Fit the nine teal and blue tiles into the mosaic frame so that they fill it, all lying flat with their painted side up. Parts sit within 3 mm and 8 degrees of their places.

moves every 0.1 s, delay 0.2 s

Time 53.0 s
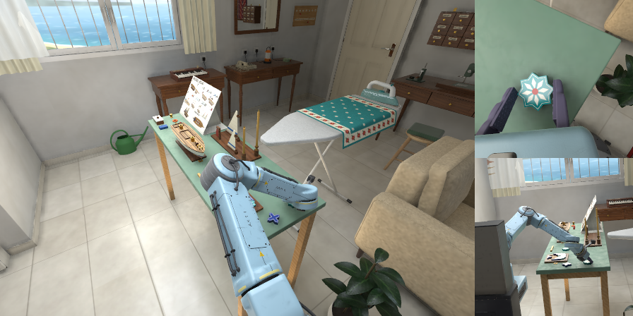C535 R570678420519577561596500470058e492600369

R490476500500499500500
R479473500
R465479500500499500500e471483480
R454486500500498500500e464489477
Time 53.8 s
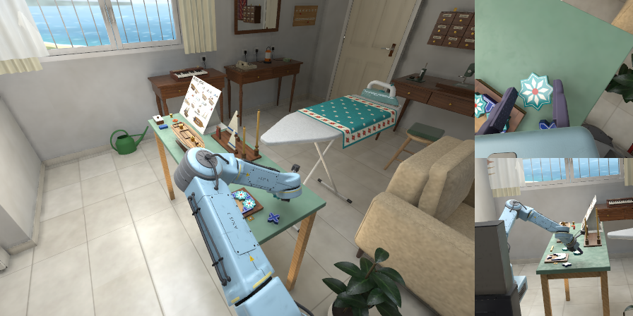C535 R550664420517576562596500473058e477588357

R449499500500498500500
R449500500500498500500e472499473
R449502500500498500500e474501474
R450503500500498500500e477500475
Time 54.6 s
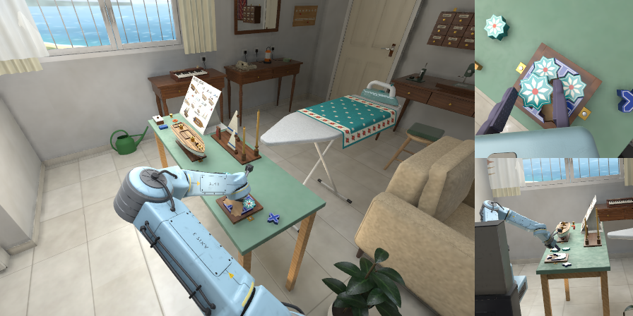C535 R506665419514577563598500478058e453586335

R500509501
R500503500
hold
hold
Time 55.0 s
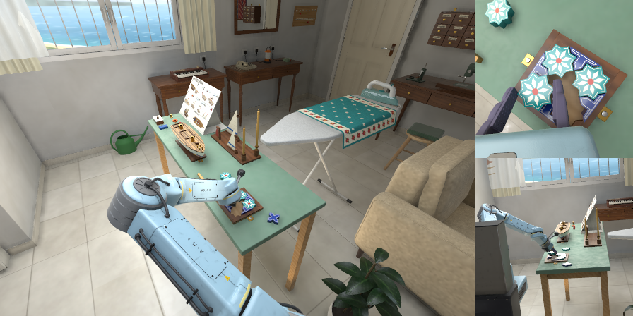C535 R501671419514577563598500479058e450590333

hold
hold
R501500500
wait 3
R500501500500499500500
R499503500
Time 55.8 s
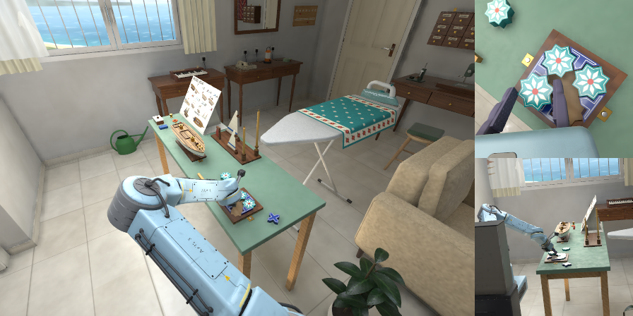C535 R501671419514577563598500479058e450590334

R499504500
R500505500
R501507500
R501509500
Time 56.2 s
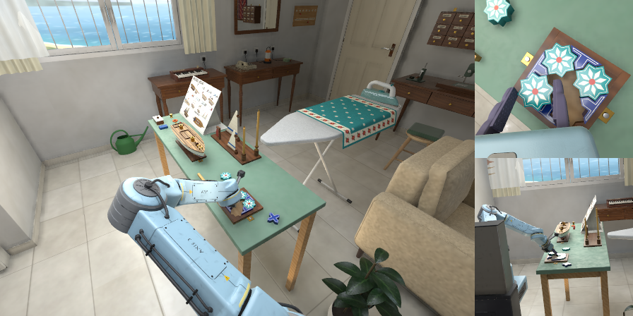C535 R500672419513577563598500480058e450591334

R499508500
R498505500
hold
hold
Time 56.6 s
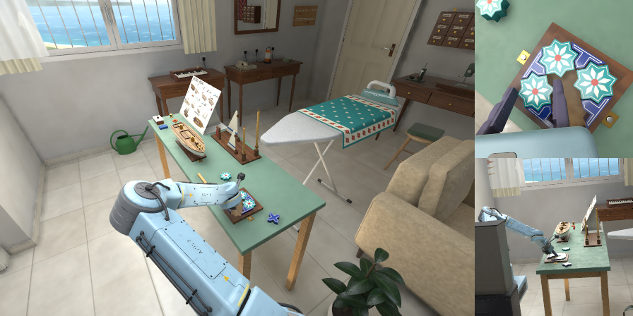C535 R500675419513577563598500480058e449594335

R500500500
hold
R500500500500500500510
R500500500500500500505
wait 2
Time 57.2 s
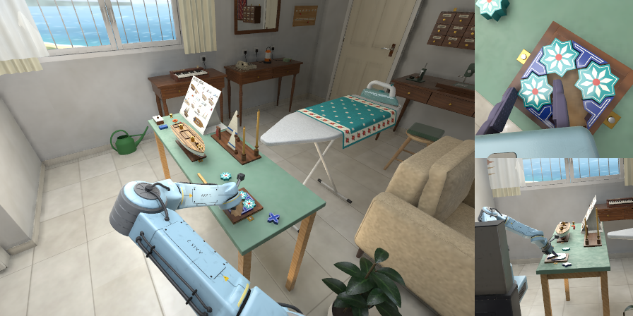C535 R500676419513577563598500480060e449595335

R500499500
R500495500
R500490501
R499484508501496500500
R498481517501491500503
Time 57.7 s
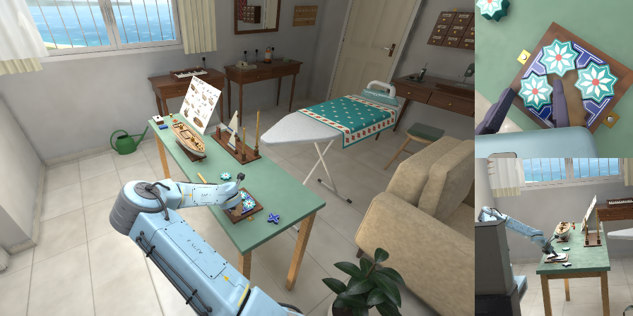C535 R500675419513577563598500480063e449594335

R497484528500487500503
R495490537501484500500e519502523
R494495542501483500500e520510527
R494498542501482500500
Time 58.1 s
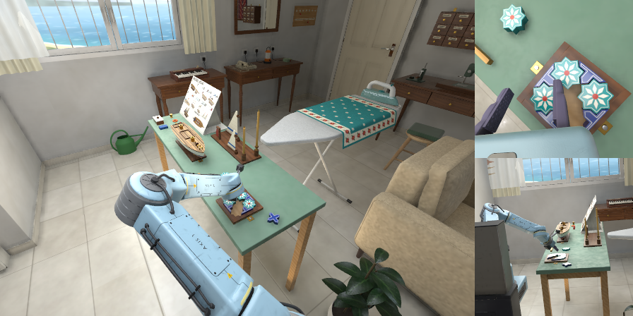C535 R499668427506576565600500492066e454589338

R494499541501483501500
R494500542501483501500
R494501542501483501500
R494503541501483501500
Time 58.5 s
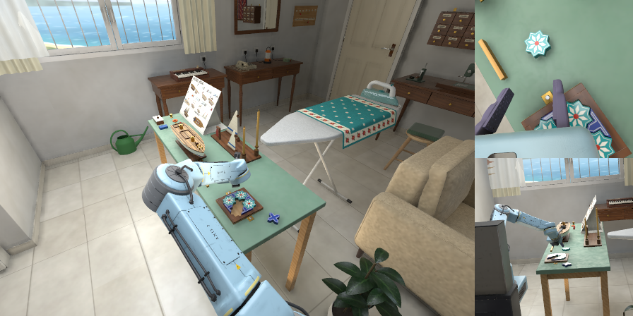C535 R497666445489575565598500517066e463593350

R494506538501483501500
R495508534501485501500
R497511522501490501500
R498512511501494501500
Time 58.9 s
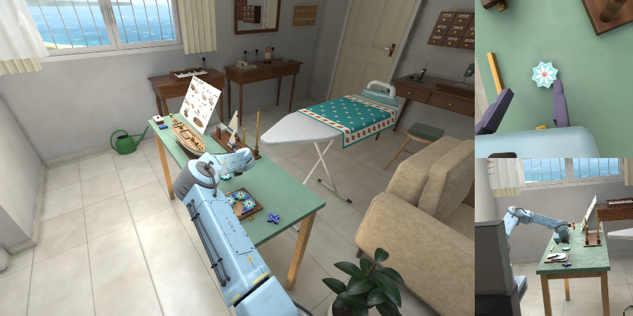C535 R494667463472574561591500542066e478600363

R498508504
R500504501500499500500
hold
hold
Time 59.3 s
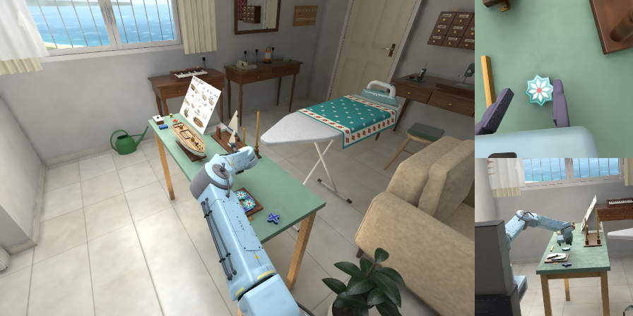C535 R493671469465573559586500551066e485606368

R500506500
R500513499e499510502
R500515499e499511502
R500511500e500509502
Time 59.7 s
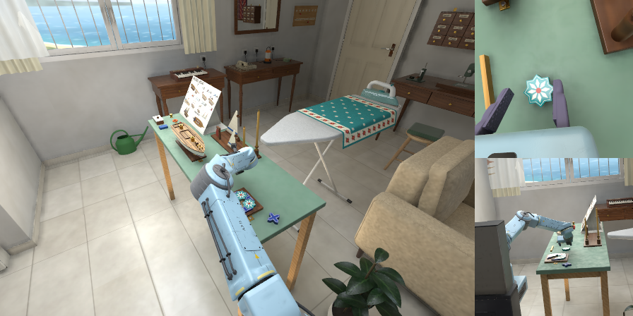C535 R493672469465573558586500551066e485607368

R500506500
hold
hold
R500500500500500501489
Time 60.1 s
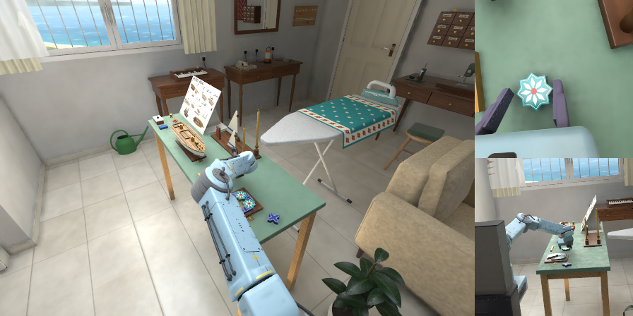C535 R493677469465573559586500551066e485611368

hold
hold
hold
R500498500
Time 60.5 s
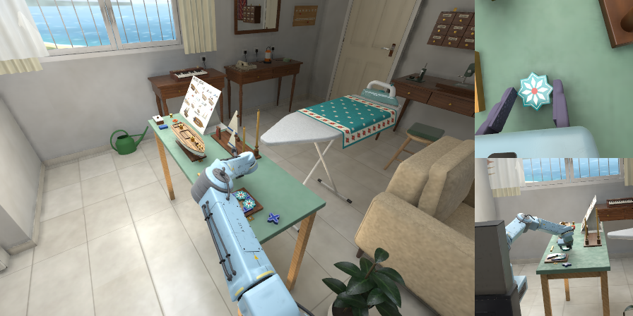C535 R493677469465573559586501551059e485611368

R500492500500500500496
R500484499500499500500
R501476491500493500500
R502473481500487500500
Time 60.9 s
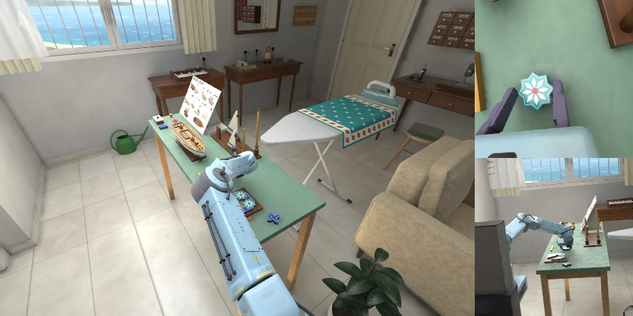C535 R493676469465573559586501551058e485610368

R505477469500484500500
R506485459500482500500
R506491454500481500500
R507494452499480500500e503477493
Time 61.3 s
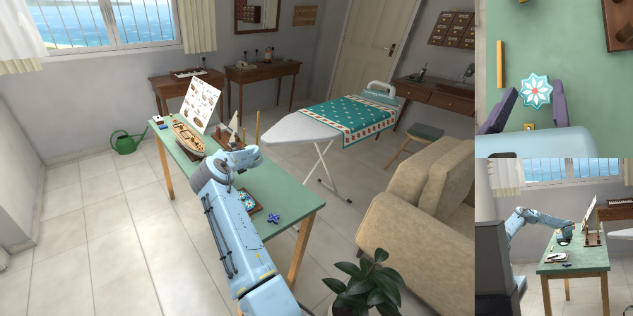C535 R494665461456573553577500564058e486598366

R508497452499480500500e503481494
R508500452499481500500
R508501451499481500500
R508503451499480500500
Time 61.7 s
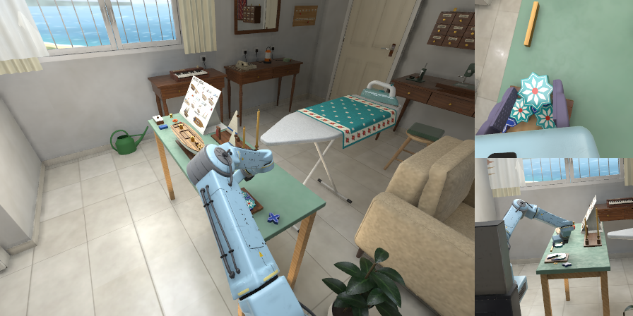C535 R497662441443573538555499584058e486588363

R507506456499482500500
R507510463499484501500
R504514478500490500500
R502517492500496500500
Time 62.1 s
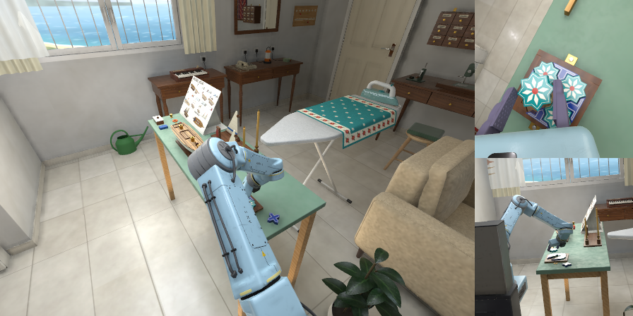C535 R501664420435573520530500596058e488582361

R500512498
hold
hold
hold
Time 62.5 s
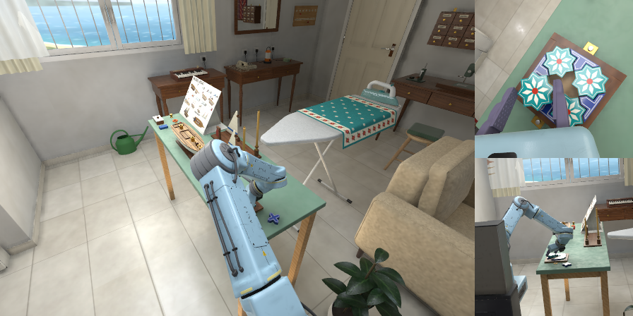C535 R502670414433573514521500598058e489585362

R499503499
R499506498499499500500
R499506499e497508502
R500505500e497507501
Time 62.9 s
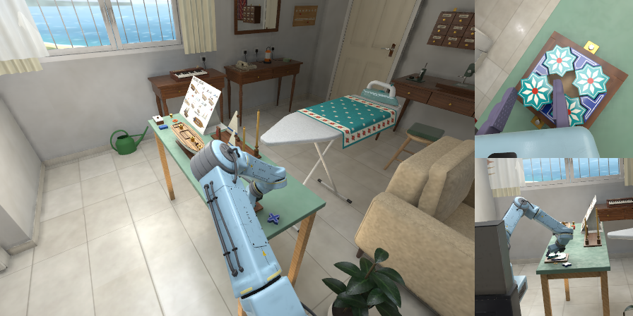C535 R502671414433573514521500598058e489585363

R500507500
R501509501
R500508500
R499505499
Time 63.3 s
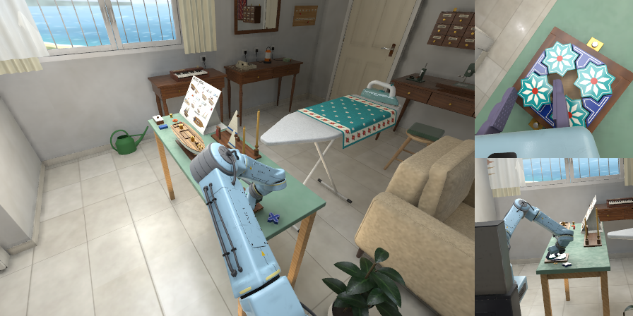C535 R502673414433573513520501598058e488588364

hold
hold
R500500499500500500510
R500500499500500500505
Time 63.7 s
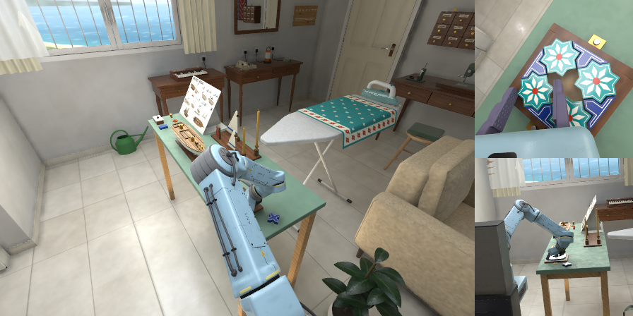C535 R501675414433573513520501598058e488589364

hold
hold
R500500499
R500495500
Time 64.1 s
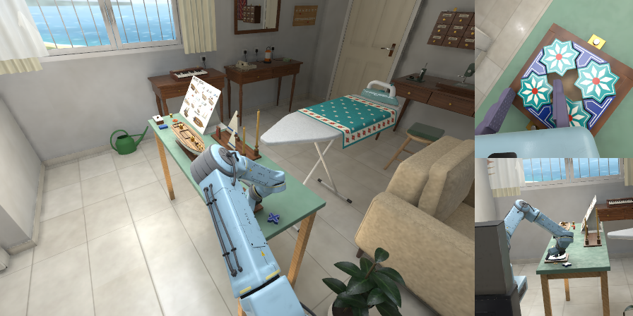C535 R501675414433573514520500598063e488589364

R501490500500501500500
R505484498500505499500
R509481496500510499460
R516482494500514499500
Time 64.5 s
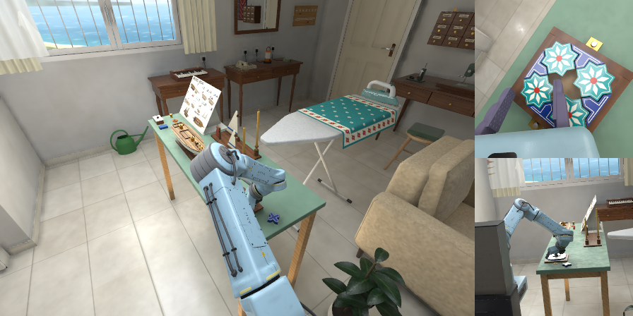C535 R502672414433573515522500598063e488588363

R523488491499516498500
R526493489499517498500
R526496488499517499500
R527498488499517499500
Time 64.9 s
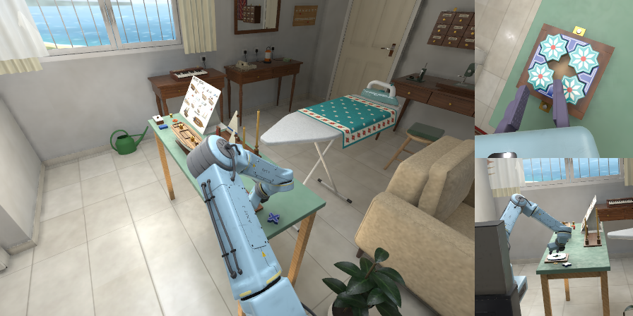C535 R510666411440575528542500591032e488580360

R528499488499517498500e500496498
R527499488499518498500
R527500488499517498500
R528501487499517499500
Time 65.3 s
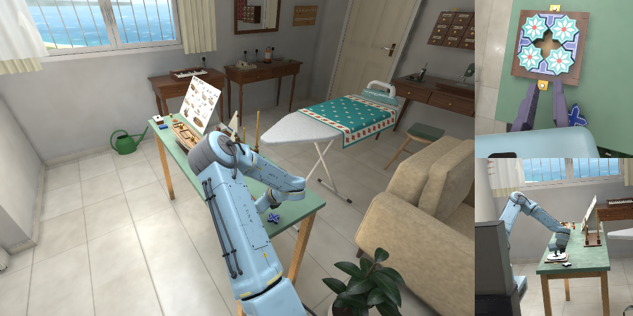C535 R522665406450576541565500576023e489577358

R528502487499518499500
R527505487499517499500
R524507488499516499500
R517510492499512499500
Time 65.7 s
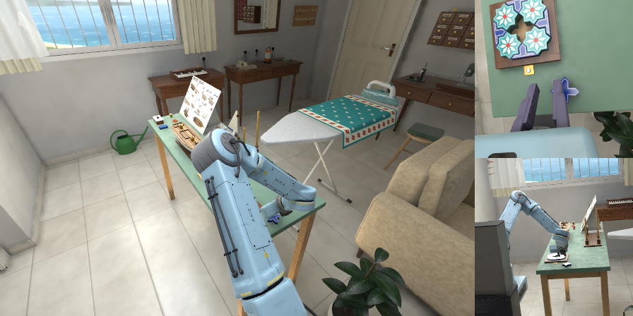C535 R534665400464578552582500557023e491575359

R509512496499507499500
R503508499
hold
R500500500
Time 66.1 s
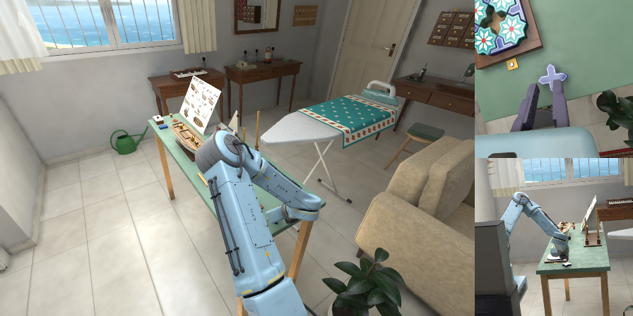C535 R540670397473579555590500543023e493577360

hold
R500501500
R501506501e499508504
R503511502500499500500
R502512502
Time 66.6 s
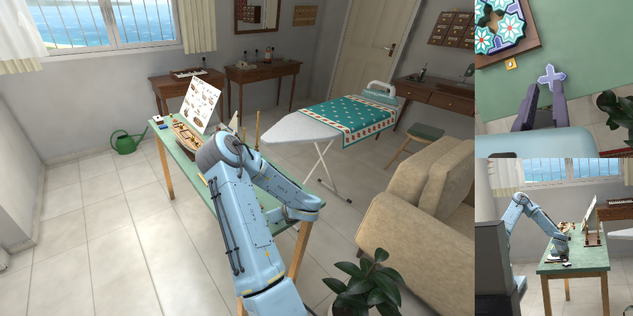C535 R541670397473579555590500544023e493578361

R501509501
R500508500
R500507500
R500504500
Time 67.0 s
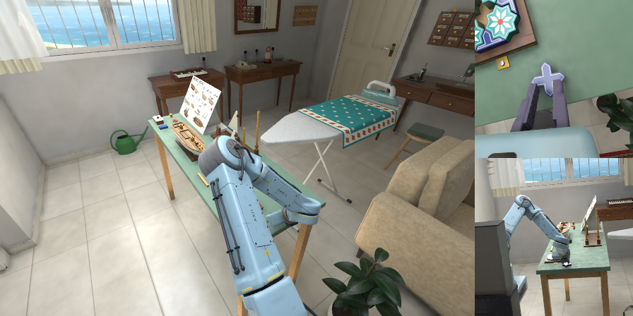C535 R541675398473579555590500544023e494582364

hold
hold
R500500500500500500490
hold
hold
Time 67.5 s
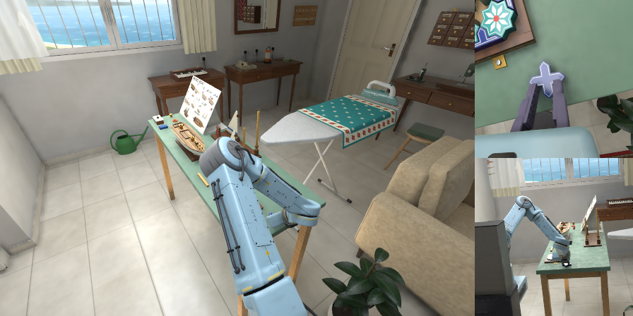C535 R541676398473579555590500544023e494584364

hold
hold
R500500500500500500496
R500496500
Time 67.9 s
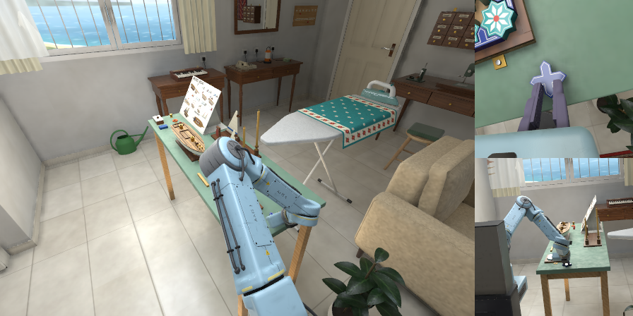C535 R541676398473579555590500544016e494584364

R500489500
R495479503
R487470508500498500500
R474471514500497500500
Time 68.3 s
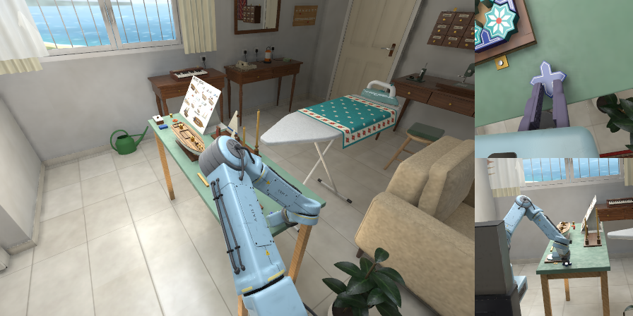C535 R541674398473579555590500544016e494582363

R462480521500496500500e470489479
R454490526500496500500
R452497527500496500500
R454502526501495500500
